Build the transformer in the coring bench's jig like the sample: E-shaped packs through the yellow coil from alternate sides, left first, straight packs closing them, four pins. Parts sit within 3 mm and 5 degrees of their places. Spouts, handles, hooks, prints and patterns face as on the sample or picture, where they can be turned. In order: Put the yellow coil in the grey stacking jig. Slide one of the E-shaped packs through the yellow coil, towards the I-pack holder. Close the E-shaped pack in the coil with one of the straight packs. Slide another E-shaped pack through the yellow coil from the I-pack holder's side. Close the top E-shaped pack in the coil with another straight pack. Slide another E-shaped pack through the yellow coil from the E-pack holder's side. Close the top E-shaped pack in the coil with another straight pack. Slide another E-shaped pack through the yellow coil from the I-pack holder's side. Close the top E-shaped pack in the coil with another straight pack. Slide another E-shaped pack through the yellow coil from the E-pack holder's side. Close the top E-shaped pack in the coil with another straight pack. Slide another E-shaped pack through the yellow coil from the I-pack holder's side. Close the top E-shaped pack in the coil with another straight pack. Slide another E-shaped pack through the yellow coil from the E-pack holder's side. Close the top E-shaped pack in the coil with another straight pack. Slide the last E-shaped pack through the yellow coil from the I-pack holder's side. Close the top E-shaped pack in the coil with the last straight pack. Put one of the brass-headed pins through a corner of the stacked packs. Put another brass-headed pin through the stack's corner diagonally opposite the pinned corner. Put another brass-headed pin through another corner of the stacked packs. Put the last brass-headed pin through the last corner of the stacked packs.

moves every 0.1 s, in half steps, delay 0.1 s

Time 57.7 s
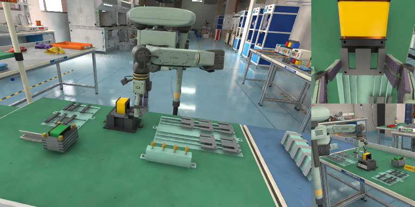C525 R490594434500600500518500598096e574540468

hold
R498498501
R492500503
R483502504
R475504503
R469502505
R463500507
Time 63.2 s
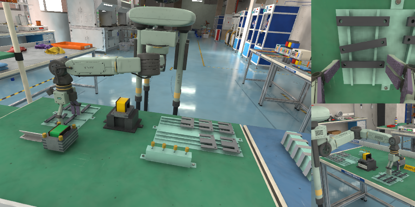C525 R408611436500600500518500598104e498543438

hold
R500500500500500500482
hold
hold
hold
hold
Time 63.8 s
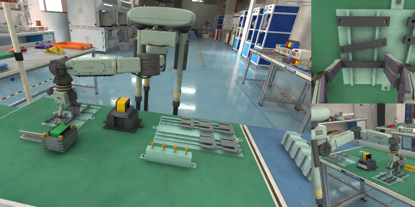C525 R408611436500600500518500598096e498543438

hold
hold
hold
hold
hold
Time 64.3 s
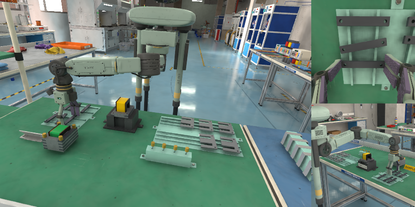C525 R408611436500600500518500598096e498543438

R500488500
R503472500
R518452502
R538442505e538476502
R567446508
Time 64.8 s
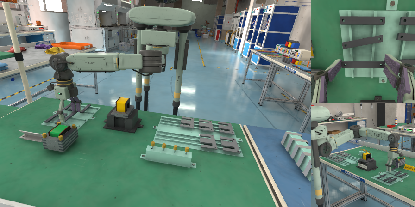C525 R412603436500600500518500598096e502539438

R593458513
R606462515
R608464517
R606466515
R607470512
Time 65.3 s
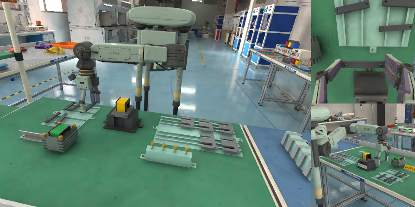C525 R438593440499600499518501598096e529533442

R603486507
R597502502
R574512497
R548512495
R524510495
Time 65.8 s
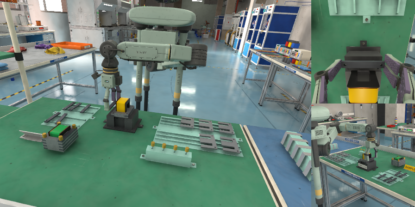C525 R459592440499600500518500598096e549534450

R510506497
hold
hold
hold
R506500501
R510502500
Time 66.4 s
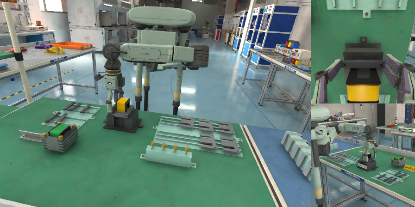C525 R461593440500600500518500598096e550534450

R510506500
R506510498
R502510499
R500506500
R500504500
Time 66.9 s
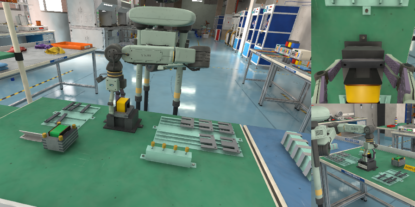C525 R462595440500600500518500598096e552535451

hold
R500502500
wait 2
R500500500500500500510
R500500500500500500508
hold
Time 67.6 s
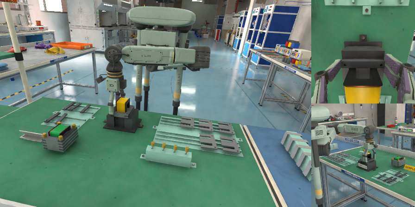C525 R462595440500600500518500598097e552536451

hold
hold
hold
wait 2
R503488500
R507476500
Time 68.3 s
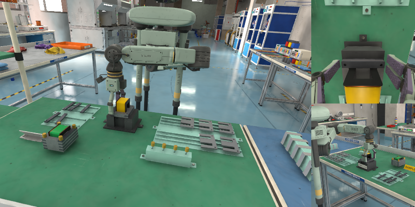C525 R462595440500600500518500598104e552535451

R528474495
R553482492
R583490485
R603496483500498500500
R612500481500490500500
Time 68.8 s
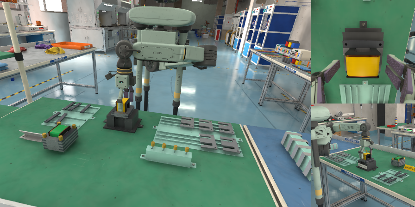C525 R478590437500600500518500598104e565536461

R612502484500478500500
R593504493502450499500
R575506498502422499500
R563508502500406497500
R558508505500404497500e527482552
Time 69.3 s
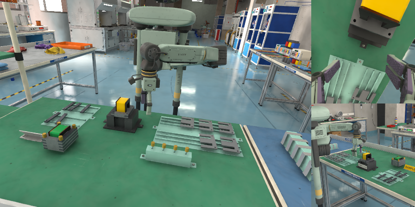C525 R503592435500600500459500591104e581536478

R556508509500402500500
R554510510500402500500
R555510512500404500500
R555510512500404500500
R554510510500404500500
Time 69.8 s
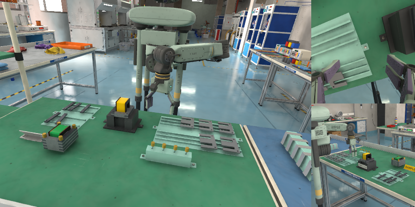C525 R516594438500600500407500536104e587531494

R554510510502404499500e514484554
R555510512500404500500e519514548
R553510512500406500500e519514548
R553510512500406500500e510494549
R554510510502406499500e504480551
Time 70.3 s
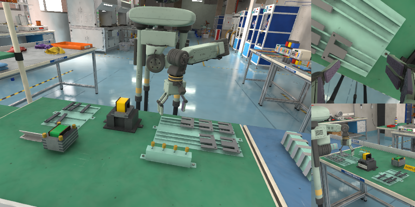C525 R530597440500600500413499451104e591530507

R555510512502406499500e511506546
R555512512500406500500e513518545
R557518511500416500500e510512545
R559524510500432500500
R546528506500458500500
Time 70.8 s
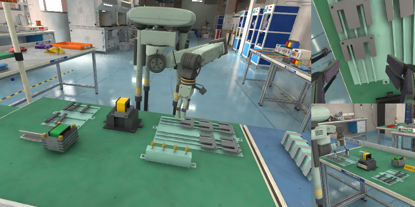C525 R545601443499600500472500404104e593532520

R528524502499484498500
R513516501
R504508499
hold
hold
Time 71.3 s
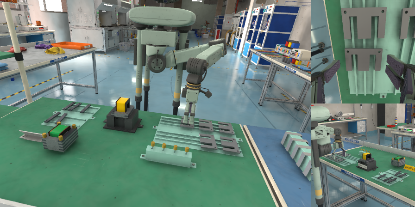C525 R549605444500600499479499402104e594533522

hold
R500512500
R500526500
R499532498
R499528498
R499516498
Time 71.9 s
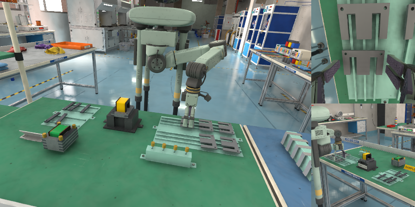C525 R549610443500600500479500402104e594535520

R500508500
hold
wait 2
R500500500500500500482
hold
hold
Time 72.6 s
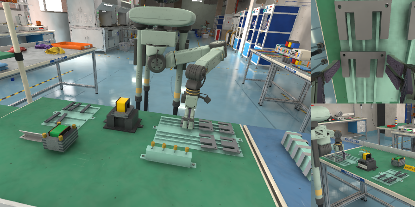C525 R549611443500600499479499402102e594536520

hold
hold
hold
hold
hold
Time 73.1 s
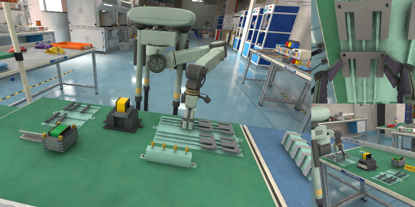C525 R549611443500600500479500402096e594536520

hold
hold
R500486500
R497470500500502500500
R484450499500508500500
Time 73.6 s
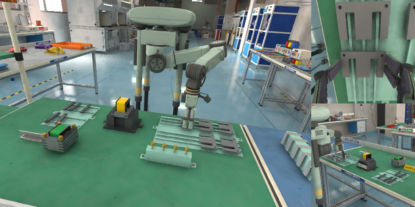C525 R549609443500600500478500402096e594534521

R465438496500520500500
R438440493502546499500
R416450489502572499500
R406458489501588502500e491508425
R407460490501594502500
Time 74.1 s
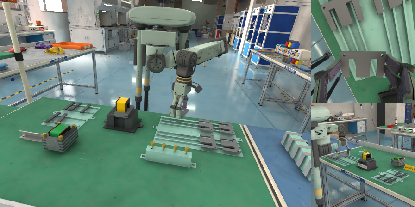C525 R532595441501600500436500423096e591530509

R410460491501596502500
R411460489500594500500
R410462488498594501500
R411462489500594500500
R410464491501594502500
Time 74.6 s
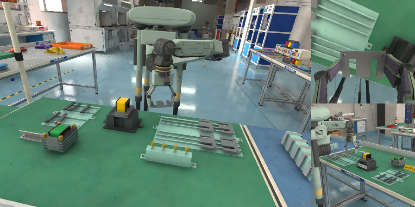C525 R506584439501600500400501507096e584531488

R407466493501594502500
R404474497500596500500
R404478500500596500500
R404486502500594503500
R404490507500594503500
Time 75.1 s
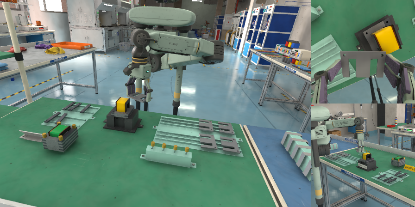C525 R484578438500600500435500576096e568533465

R404496510498594501500
R402498511500594500500
R396500513500586500500e411490443
R395500511500574500500e409480455
R405512511498548501500e416490462
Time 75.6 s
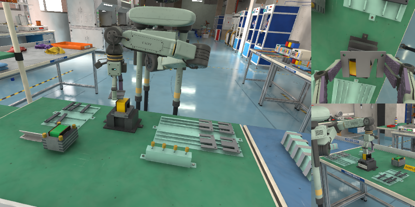C525 R457578441501600500508500600096e546532449

R421528510500524503500e431506468
R456552504
R493566500
R519556496
R527534496
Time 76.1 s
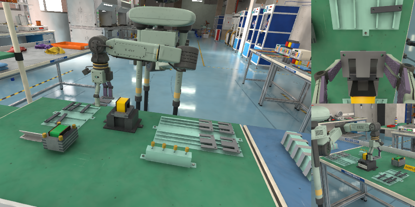C525 R448591442500600500518500598096e538537444

R519514496
R510504497
hold
hold
hold
R509500499
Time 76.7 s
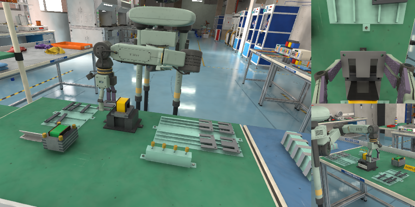C525 R451593442500600500518500598096e541539445

R518502497
R527502496
R531502495
R537500493
R541498493
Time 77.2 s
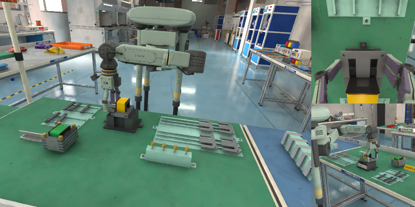C525 R458593440499600500518500598096e548540448

R544498493
R540500494
R530500494
R521500495
R513500498
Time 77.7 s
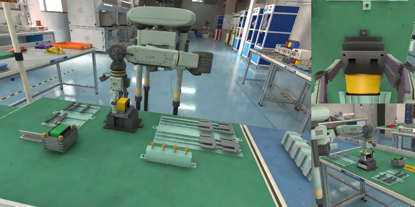C525 R467594439500600500518500598096e556541452

R507500500
R503500500
hold
R500500500
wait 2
R500500500500500500510
